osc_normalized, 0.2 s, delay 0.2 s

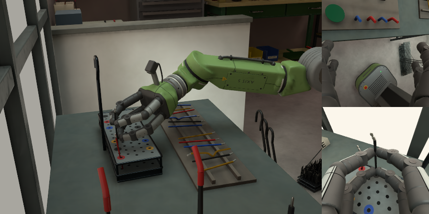R 678 -534 88, 96 -1 -29, -2 -100 -1, 0, tips 18 -7 147, 18 8 147, -18 6 146, -18 -6 146. L 601 37 140, 11 -58 -81, -59 -69 41, 126, tips 18 74 147, 18 -74 147, -18 -74 147, -18 74 147. Base. Camera 1078 -1 394, -65 -67 -37, -71 70 -3

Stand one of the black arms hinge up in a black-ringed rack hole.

[-0.026, 0.006, -0.034, 0.005, 0.188, 0.001, 1.00, 0.000, 0.000, 0.000, 0.000, 0.000, 0.000, 0.000, 0.000, 0.000, 0.000, 0.000, 0.000, 0.000, 0.000, 0.000, 0.000, 0.000, 0.000, -1.00, 0.000, 0.000, 0.000, 0.000, 0.000, 0.000, 0.000, 0.000, 0.000, 0.000, 0.000, 0.000, 0.000, 0.000, 0.000]
